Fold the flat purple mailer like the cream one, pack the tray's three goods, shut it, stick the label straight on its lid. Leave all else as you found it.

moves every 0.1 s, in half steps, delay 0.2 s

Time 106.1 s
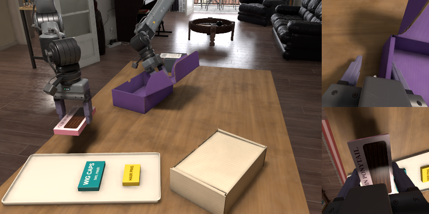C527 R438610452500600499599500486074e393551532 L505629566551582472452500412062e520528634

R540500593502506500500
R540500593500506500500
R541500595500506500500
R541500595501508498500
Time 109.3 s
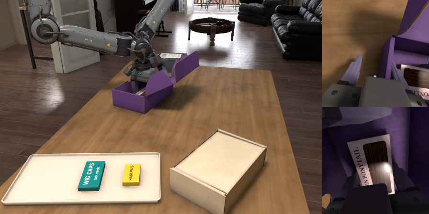C527 R482634539500600500588500452085e398554515 L505629566551582472452500412062e520528634

hold
hold
R498476500
R498446500
R498420500
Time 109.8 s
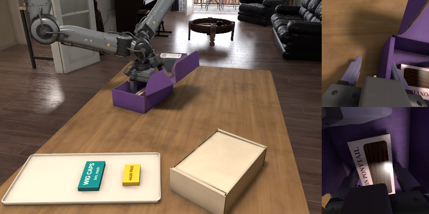C527 R482632539500600500588500452086e398554515 L505629566551582472452500412062e520529634

R495406495
R478420468500494500500
R461444439500486500500
R450470417500482500500
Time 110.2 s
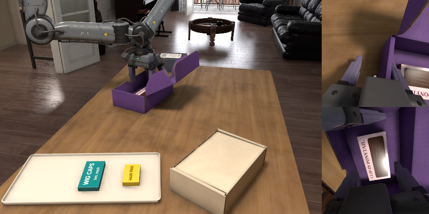C527 R480614536500600500588500453086e392553512 L506629566551582472452500412062e520528634

R448486410500480500500
R447494408500480500500
R451496407498480500500
R463500402498484500500
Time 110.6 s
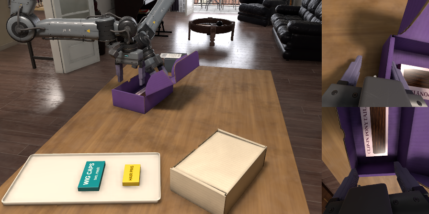C527 R468609517501600500594500467086e378550515 L505629566551582472452500412062e520528634

R476506397498488500496
R484510395498490500500
R487512394500490500500
R489514394500492500500
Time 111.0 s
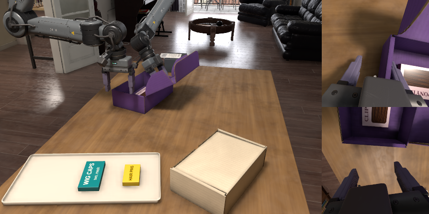C527 R462610495500600500597500477086e376549524 L505629566551582472452500412062e520528634

R489514394498492500500
R491512393498492500497
R491512393498492500500
R492512395498490500497
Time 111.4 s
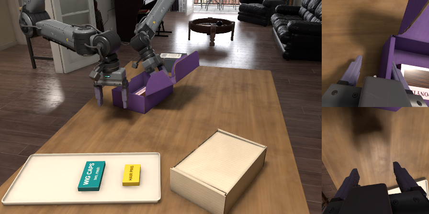C527 R459613472500600500599500483079e388552527 L505629566551582472452500412062e520528634

R489512394498490500500
R489512394500492500500
R489512394500492500497
R489512394498492500500
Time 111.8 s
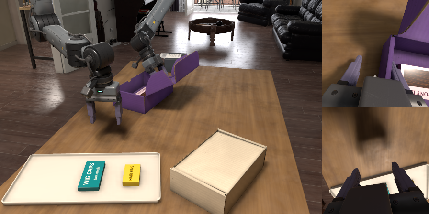C527 R457616448500600500600500491076e400554517 L505629566551582472452500412062e520528634

R487512394498492500497
R487512394500492500500
R490512398500492500500e524482420
R492508415498492500500
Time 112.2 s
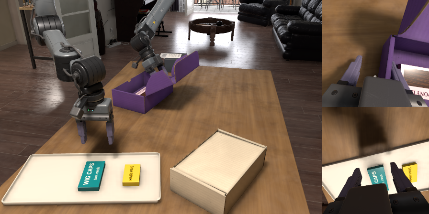C527 R454619425500600500600500497070e407552499 L505629566551582472452500412062e520528634

R494506440498494500500
R495504468
R498502490
hold
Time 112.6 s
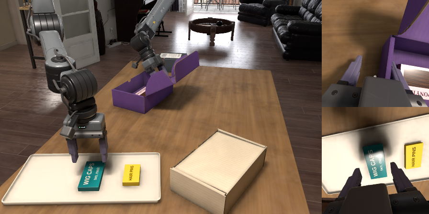C527 R453621411500600500600500501070e410549488 L505629566551582472452500412062e520528634

hold
R500512498500500500497
R501528498
R502542500
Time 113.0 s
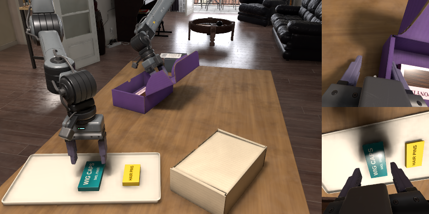C527 R453622411500600500600500501070e410548487 L505629566551582472452500412062e520528634

R502550500
R500546498500500500497
R502534500
R502516500
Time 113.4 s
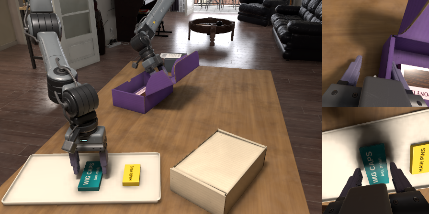C527 R453632411500600500600500501064e410547483 L505629566551582472452500412062e520528634

hold
hold
R500500500500500500497
hold
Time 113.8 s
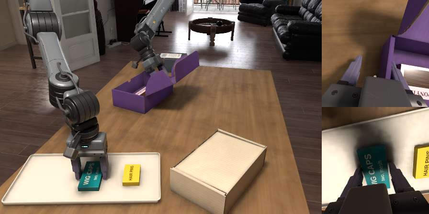C527 R453634410500600500600500501064e410546482 L505629566551582472452500412062e520528634

R500500500500500500497
hold
R500500500500500500497
hold
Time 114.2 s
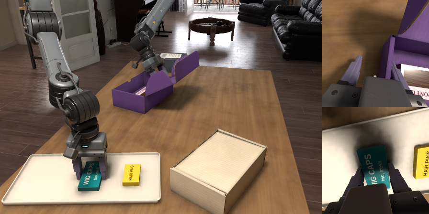C527 R453634410500600500600500501058e410546482 L505629566551582472452500412062e520528634

R500500500500500500497
hold
R500500500500498500497
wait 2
R500476500500502500500
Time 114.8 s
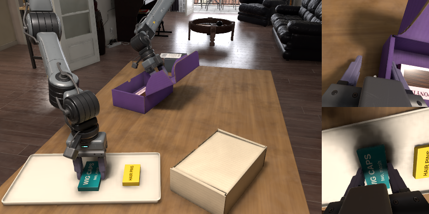C527 R453634410500600500600500502054e410546482 L505629566551582472452500412062e520528634

R500448502500504500500
R501422504500506500500
R499408515500508500500
R502420543500508500500
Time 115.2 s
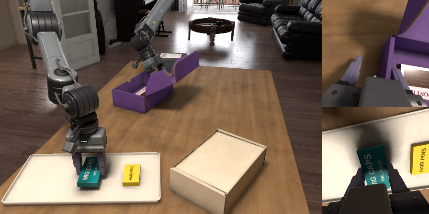C527 R453626411500600500600500500054e410548486 L505629566551582472452500412062e520528634

R505444575500508500500
R506472597500508500500
R506492605502508500500
R507500607502508501500
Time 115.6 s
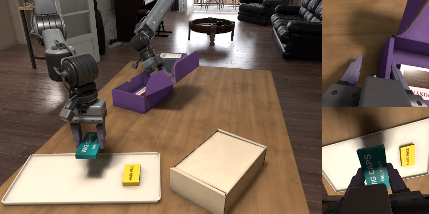C527 R454610422500600499600500494054e409552502 L505629566551582472452500412062e520528634

R507502607500508502500
R507502607500508500500
R506500605502508500500
R508500605502508500500
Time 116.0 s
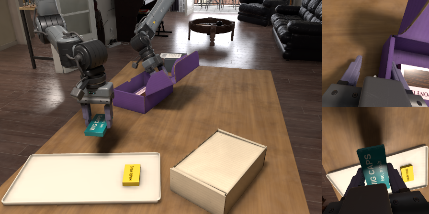C527 R455610446500600499599500488054e400553519 L505629566551582472452500412062e520528634

R509500607502508500500
R507500607500508500500e431488531
R506500605500508500500e429486515
R506502603502508500500e436486501
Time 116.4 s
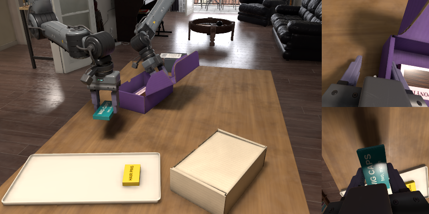C527 R457610469500600500598500481054e387551528 L505629566551582472452500412062e520528634

R510500604502508500500e444488489
R515500605500508500500
R520500604500510500500
R530500600502512500500
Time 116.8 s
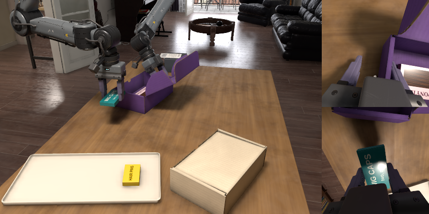C527 R459610492500600499597500475054e374549524 L505629566551582472452500412062e520529634

R541500597502514500500
R549500593502516500500
R552500590500516500500
R554500592500516500500
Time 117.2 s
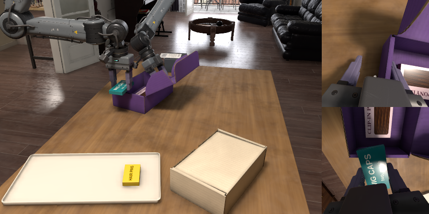C527 R466610515500600500594500466054e377550514 L505629566551582472452500412062e520529634

R554500588502516500500
R544500574502514500500
R531500554502510500500
R517498529
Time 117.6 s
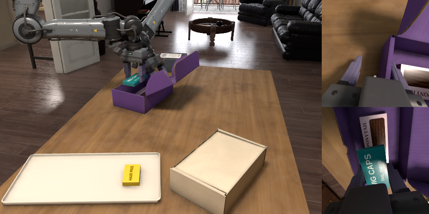C527 R477610534500600500589500455054e391553511 L505629566551582472452500412062e520529634

R506498509500502498500
hold
hold
R501524498
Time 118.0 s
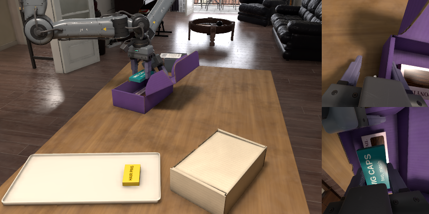C527 R480610539500600499587499451054e394553511 L505629566551582472452500412062e520529634

R503550497
R505572495
R507580494
R503562497
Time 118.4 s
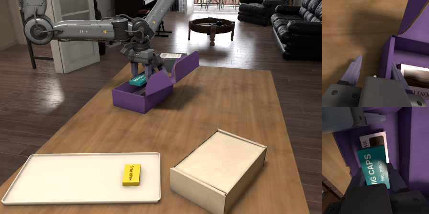C527 R481617539500600500587500451054e395553512 L505629566551582472452500412062e520529634

R502534500500500500513
R500516500
hold
hold
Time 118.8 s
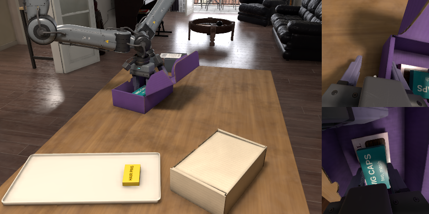C527 R482629538500600499587500451054e397554513 L505629566551582472452500412062e520529634

hold
R500500500
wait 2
R500476500
R498448499
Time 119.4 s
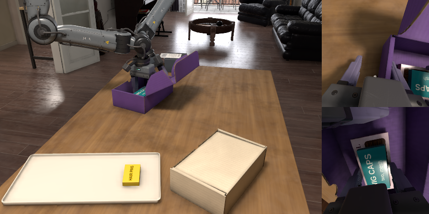C527 R482629538500600499587500451067e397554513 L505629566551582472452500412062e520529634

R492426494500498500500
R485416481500494500500
R469436454500488500500
R454468427500484502500
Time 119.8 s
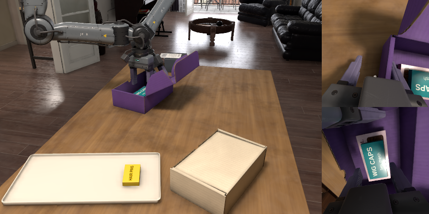C527 R480614537501600500588499453067e393553512 L505629566551582472452500412062e520529634

R447486414500482502500
R448492410500480500500
R456494408498480500500
R465498405498482500500
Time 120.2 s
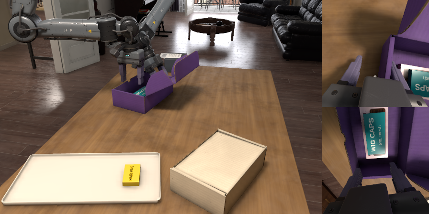C527 R469609519500600500594500466067e379551515 L505629566551582472452500412062e520529634

R485504401500486500500
R503510399500490500497
R517512399498492500500
R521512398498492500500
